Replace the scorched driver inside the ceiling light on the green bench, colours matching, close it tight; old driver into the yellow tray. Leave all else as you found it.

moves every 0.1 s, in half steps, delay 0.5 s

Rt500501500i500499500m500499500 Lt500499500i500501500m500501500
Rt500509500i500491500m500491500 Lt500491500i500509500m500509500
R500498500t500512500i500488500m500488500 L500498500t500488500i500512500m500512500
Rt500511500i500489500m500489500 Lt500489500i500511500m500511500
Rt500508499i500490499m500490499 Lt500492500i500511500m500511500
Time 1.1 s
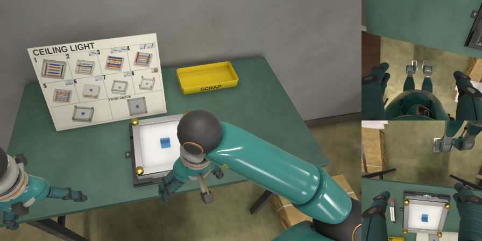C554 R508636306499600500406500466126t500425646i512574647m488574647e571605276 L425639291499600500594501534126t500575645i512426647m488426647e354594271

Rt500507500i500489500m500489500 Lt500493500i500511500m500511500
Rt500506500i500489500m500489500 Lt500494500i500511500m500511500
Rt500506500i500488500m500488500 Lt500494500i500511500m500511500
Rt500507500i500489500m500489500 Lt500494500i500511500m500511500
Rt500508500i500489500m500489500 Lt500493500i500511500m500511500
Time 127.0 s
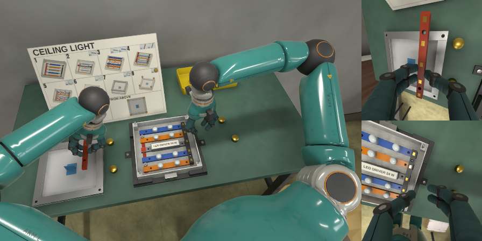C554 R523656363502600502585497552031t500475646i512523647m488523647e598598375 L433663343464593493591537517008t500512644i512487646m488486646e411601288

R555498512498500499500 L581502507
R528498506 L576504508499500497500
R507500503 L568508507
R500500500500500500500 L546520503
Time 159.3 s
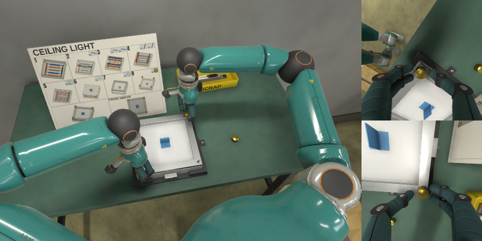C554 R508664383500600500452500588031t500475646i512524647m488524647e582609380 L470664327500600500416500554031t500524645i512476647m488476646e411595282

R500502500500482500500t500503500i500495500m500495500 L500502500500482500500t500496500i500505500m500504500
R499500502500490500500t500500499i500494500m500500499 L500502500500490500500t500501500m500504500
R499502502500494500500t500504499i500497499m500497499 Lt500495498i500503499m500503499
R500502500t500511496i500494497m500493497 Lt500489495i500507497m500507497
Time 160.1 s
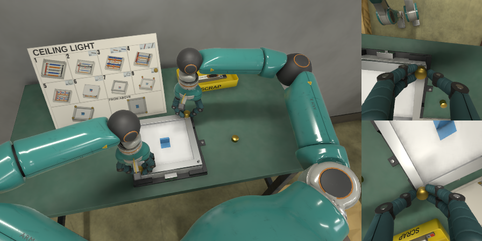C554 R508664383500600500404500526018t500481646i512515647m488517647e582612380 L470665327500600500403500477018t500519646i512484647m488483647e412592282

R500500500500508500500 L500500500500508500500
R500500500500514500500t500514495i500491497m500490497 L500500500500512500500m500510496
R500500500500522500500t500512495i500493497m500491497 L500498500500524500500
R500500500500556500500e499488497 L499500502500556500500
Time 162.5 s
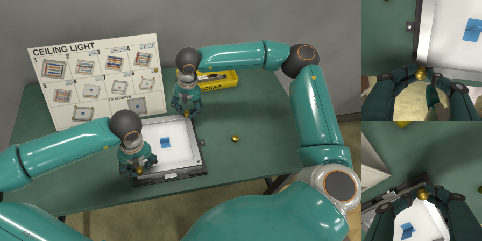C554 R507665384500600500594500465014t500484645i512514646m488516646e581602377 L471665327500600500599500514015t500516645i512485646m488484645e409602285

R501500498502612501500 L496500499500610500500
R501500498502610501500t500511496i500493498m500490497 L496500499502608501500e498508499
R501500498500610500500 L496500499501610503500
R500500500500610500500e495478490 L496500500499610502500
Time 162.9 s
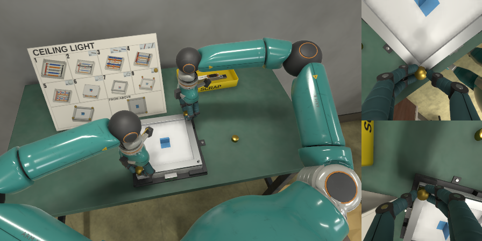C554 R507665384500600500529500404014t500484645i512514646m488516646e581597376 L471665327500600500571500429015t500516645i512485646m488484645e408605285

R500500500502604501500 L496500500500604500500
R500500500502574501500t500512495i500492497 L497500501500576500500
R500500500500546500500t500509497i500494498m500492498 L497500501500546500500t500489496i500508498m500508498
R499500502500528500500t500503499i500498499m500497499 L499500502500526500500t500497499i500503499m500503499e499496497
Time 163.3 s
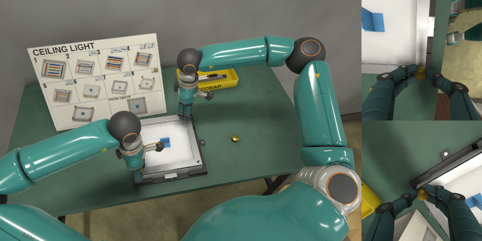C554 R508665383500600500458500409015t500483645i512514646m488516646e581595375 L471665326500600500507500400015t500516645i512485646m488484645e407608286

R499500502500518500500t500499500i500501500m500501500 L499500502500516500500t500501500i500499500m500499500
R499500502500502500500t500498500i500502500m500502500 L499498502500504500500t500502500i500498500m500498500
R499498502500488500500t500497500i500503500m500503500 L500498500500488500500t500503500i500497500m500497500
R499498502500478500500t500496500i500504500m500504500 L500496500500478500500t500504500i500496500m500496500
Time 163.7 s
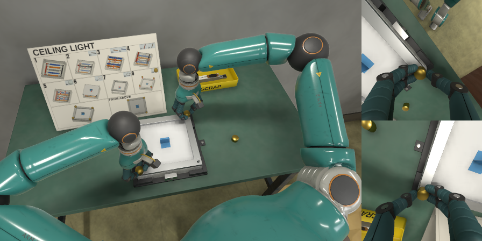C554 R508665383500600500412500453015t500483645i512514647m488516647e580591373 L470665326500600500444500417015t500516644i512484646m488483645e407610286

R500496500500468500500t500494500i500508500m500506500 L500496500500468500500
R500498500500438500500t500496500i500508500m500504500 L500498500500438500500t500503500m500499500
R500500500500408500500i500505500 L501500498500408500500t500502500i500498500m500499500e501488496
R499500502498394499500i500501500 L503500499500394500500t500502500i500498500
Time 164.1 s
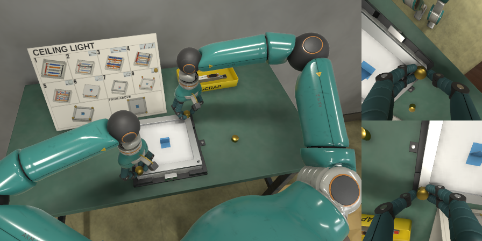C554 R508665383500600500408500461019t500481646i512516647m488518647e580591373 L470665326500600500438500422019t500518645i512482646m488481646e407610286

R498500499498390499500e500514506 L502500501500390500500t500502500m500499500
R498500499498390499500 L502500501501390498500e503488497
R498500499500388500500 L502498501501390498500
R498500499500390500500 L500500500500390500500e503484497
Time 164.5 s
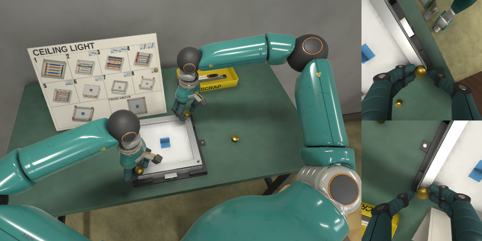C554 R508664383500600500436500423031t500476646i512524647m488523647e581593374 L470665326500600500480500402027t500522645i512479646m488478646e407608286

R498500499498392499500 L501500503500390500500
R498500499498390499500 L501500503501390498500
R498502499500390500500e500514504 L499500502499390497500e503488497
R498500499500392500500 L499500502498392499500
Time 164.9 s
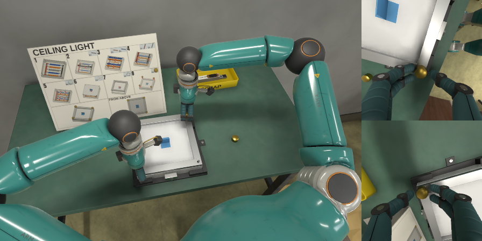C554 R507664383500600500514500401031t500476646i512524647m488524647e581597375 L471664326500600500559500419030t500524645i512477646m488477646e408606285

R499500497500390500500 L500500500500390500500
R499500497498388499500 L500500500500390500500e504484495
R501500498498390499500e499512504 L499500502500390500500
R501500498500390500500 L499500502500390500500
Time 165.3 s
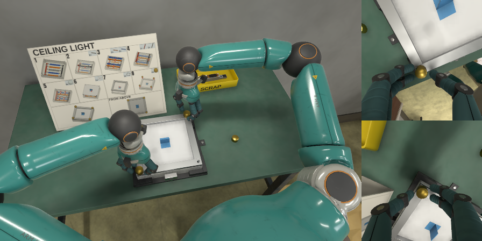C554 R507664383500600500575500434031t500476646i512524647m488524647e581600377 L471665327500600500598500478030t500524645i512477646m488477646e408604285

R501500498500390500500 L499500502501390498500
R500500500498390499500e501510503 L497500501501390498500e502490494
R500500500498390499500 L498500499498390499500
R501500498500390500500 L500500500498390499500e504482495
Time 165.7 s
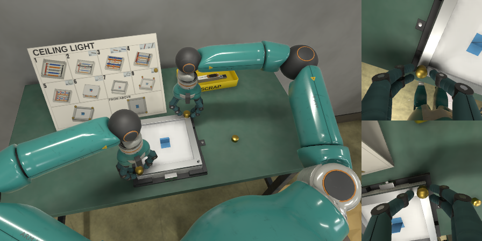C554 R507664383500600500599500511031t500476646i512524647m488524647e581603378 L470665327500600500582500557030t500524645i512477646m488477646e409601284

R503500499500392500500 L500500500500392500500
R502500501498390499500 L498500499500390500500
R502500501498390499500e501510503 L498500499501390498500
R500500500500392500500 L498500499501390498500
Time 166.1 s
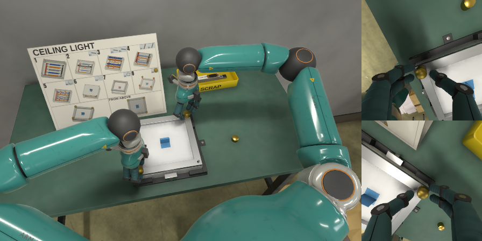C554 R507664383500600500550500586031t500476646i512524647m488524647e581606379 L470665327500600500503500600030t500524645i512477646m488477646e410598283

R502500501500390500500t500505500i500495500m500495500 L501500498500390500500t500497500i500503500m500503500e506484496
R502502501499388497500t500506500m500494500 L501502498498390499500t500496500i500504500
R501504503499396497500t500506500i500494500e497506501 L500502500498396499500i500504500m500504500
R499504502500430500500t500506500i500494500m500494500 L498504499500430500500t500496500i500504500m500504500
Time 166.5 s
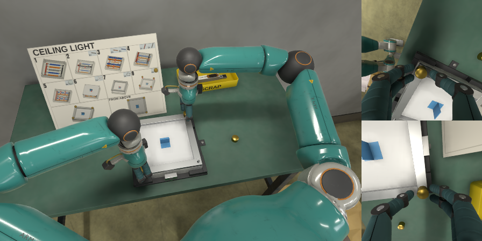C554 R507664383500600500471500596031t500476646i512524647m488524647e582609380 L470665327500600500429500570030t500524645i512477646m488477646e411595282

R500502500500464500500t500501500i500494500m500494500 L500502500500464500500t500496500i500504500
R500502500500482500500i500494500m500497500 L500500500501482498500i500504501m500504501
R499502502500490500500t500503499i500499499m500498499 L500500500500490500500t500496500i500504500m500499500
R500502500t500510497i500496498m500494498 Lt500498500i500501500m500501500
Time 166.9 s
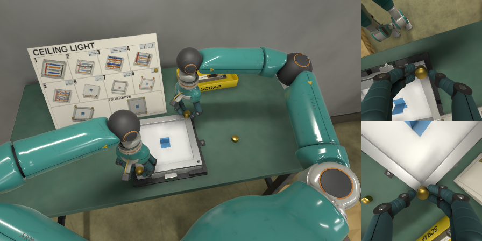C554 R508664383500600500415500552023t500480646i512520647m488520647e582611380 L470665327500600500400500506025t500521645i512480646m488480646e411593282

R500502500500498500500t500516494i500492496m500490496 L500502500500498500500t500493497i500506497m500506497
Rt500516493i500490496m500488495 Lt500487494i500510495m500511496
Rt500516493i500489496 Lt500485493i500512495m500511496
Rt500517493i500488496m500487495 Lm500511497
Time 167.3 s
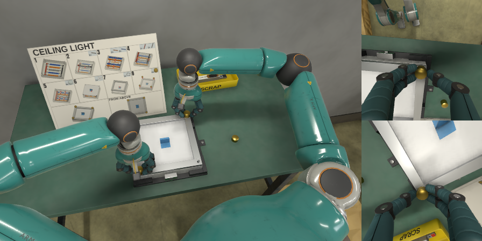C554 R508665383500600500404500527018t500481646i512515647m488516647e582612380 L470665327500600500403500478018t500518645i512483647m488482647e412592281

Ri500489496
R500500500500502500500 L500500500500502500500
R500500500500506500500 L500500500500506500500
R500500500500512500500t500515494i500491497m500489496 L500500500500510500500
R500500500500516500500t500512496i500493498m500490497 L500500500500516500500
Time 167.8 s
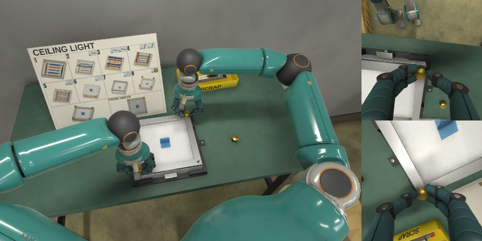C554 R508665383500600500403500526015t500483646i512514646m488516647e582612380 L470665327500600500403500477015t500516644i512484646m488484646e412592281

R498500499500538500500 L500500500500538500500e502498501
R498500499500576500500t500512495 L500500500499576502500
R498500499502600501500t500513495 L500500500499600502500
R498502499502608501500e503488497 L500500500500608500500
R498502499502610501500 L502500501500610500500e497508503
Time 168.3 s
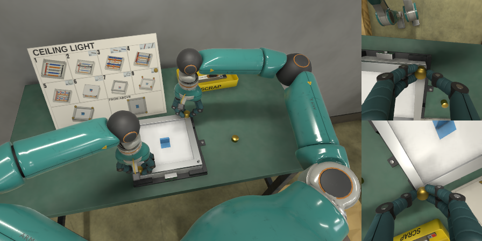C554 R508665383500600500405500532015t500483646i512515646m488516647e582612380 L470665327500600500402500482015t500516644i512484646m488484646e412593281

R498500499500612500500 L502500501501612503500
R500502500499610502500i500492497 L500500500501610503500
R500502500501608503500 L500500500500610500500
R500500500502610501500i500491497m500489496e500484496 L501500498500610500500e497508501
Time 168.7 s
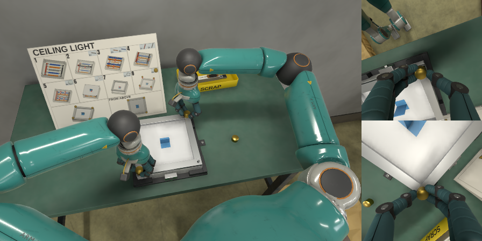C554 R508665383500600500430500572015t500483646i512515647m488516647e581611380 L470665327500600500405500530015t500516644i512484646m488484646e411594282

R498500499500612500500t500515494i500490496m500488495 L501500498501610503500t500488495i500509497m500508497
R500502500500610500500t500516493i500489496m500486495 L501500498501610503500t500486495i500510497m500509497
R500502500502608501500t500517493i500488496 L501500498500610500500t500485494i500511496
R500500500502610501500m500486495e498484495 L501500498500610500500e497508501
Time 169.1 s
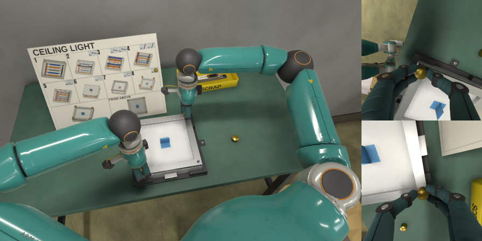C554 R507665383500600500506500600015t500483646i512515647m488516647e581608379 L470665327500600500458500591015t500517645i512485646m488484646e410597283

R500500500500610500500i500488495 L501500498502608501500
R500500500500610500500 L501500498501608503500
R501502498500610500500e498484495 L499500497499610502500e497510503
R501500498502610501500 L499500497500610500500
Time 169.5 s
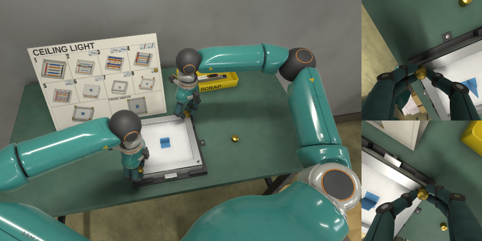C554 R507665383500600500578501563015t500483646i512515647m488516647e581606379 L471665327500600500538500592015t500517645i512485646m488484646e410599284

R501500498502610501500 L499500497500610500500
R501500498500608500500 L499500497500610500500e497510501
R501500498500610500500 L498500499500610500500
R501500498502610501500e497480492 L498500499502610501500
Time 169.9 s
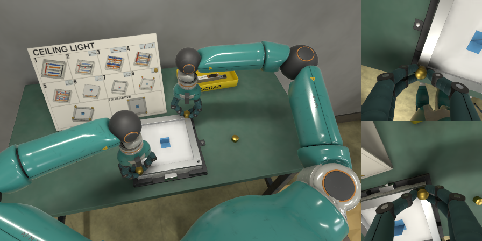C554 R507665384500600500597500475015t500484646i512515646m488516647e581602377 L471665327499600500597501525015t500517645i512485646m488484646e409602285

R501500498502608501500 L498500499502610501500
R501502498502610501500t500514494i500491496m500488495 L498500499500610500500e499508502
R501502498500610500500t500513495i500492497m500490496 L498500499499610502500
R500500500500610500500t500514494i500491497m500488496 L498500499500608500500
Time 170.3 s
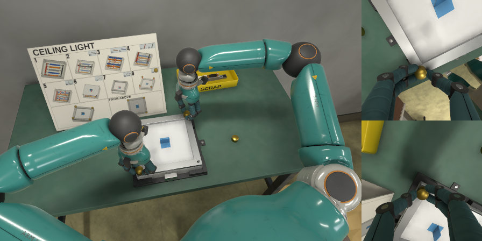C554 R507665384500600500547500412015t500483646i512514646m488516647e581599376 L471665327500600500584500445015t500517645i512485646m488484646e408605285

R500500500502610501500t500513495i500492498m500490497e495480490 L498500499500610500500e497512503
R500500500502590501500t500512495i500492497 L498500499500592500500
R500500500500558500500t500514495i500491497m500489496 L498500499500558500500
R500500500500534500500t500507497i500495498m500494498 L500500500500534500500t500493497i500506498m500505498
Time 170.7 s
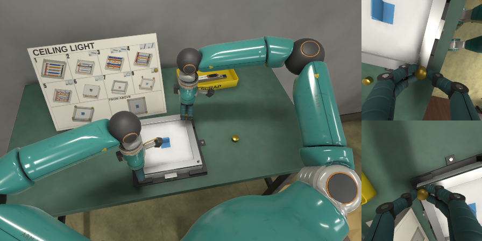C554 R508665384500600500477500403015t500483646i512514646m488516647e581596375 L470665327500600500526500403015t500517645i512485646m488484646e408607286

R500500500500524500500t500500499i500499500m500499500 L500500500500522500500t500501500i500501500m500501500
Rt500498500i500502500m500501500 Lt500502500i500499500m500499500
R499498502500494500500t500498500i500503500m500503500 L500498500500496500500t500503500i500498500m500498500
R499498502500482500500t500497500i500504500m500504500 L500498500500484500500t500503500i500497500m500496500
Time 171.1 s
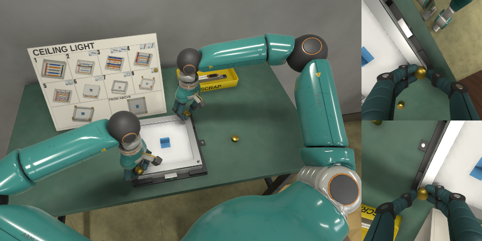C554 R508665383500600500416500446015t500483646i512515647m488516647e580592373 L470665326500600500451500413015t500516645i512484646m488484646e407609286

R500496500500476500500t500494500i500507500m500507500 L500496500500476500500t500505500i500495500m500495500e501488496
R500498500500454500500t500495500m500505500 L500496500500454500500i500494500m500495500
R500500500500420500500 L501498498500418500500i500496500m500497500
R499500502500398500500e502512507 L502500501500396500500t500502500e504490500
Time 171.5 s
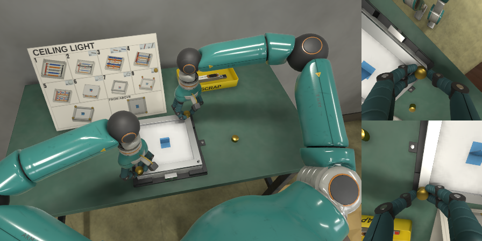C554 R508665383500600500407500462019t500481646i512516647m488518647e580592373 L470665327500600500437500422019t500518645i512483647m488482647e407610286

R497500501498388499500 L502500501500390500500
R498500499498388499500 L502500501498390499500e503486499
R498500499500388500500 L502500501499388497500
R498500499500388500500 L502500501501388498500
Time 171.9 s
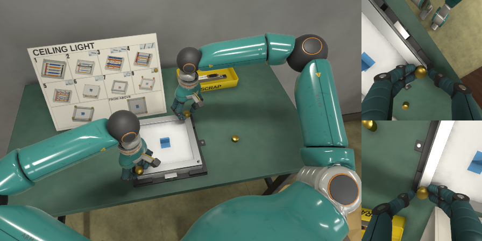C554 R508664383500600500418500443029t500476646i512522647m488523647e580593374 L470665327500600500454500411027t500523645i512478647m488478647e407609286

R498500499498388499500e498514506 L500500500500390500500e504484495
R498500499498388499500 L499500502500388500500
R498500499500388500500 L501500503500388500500
R499500497500388500500 L500500500500388500500e501488496
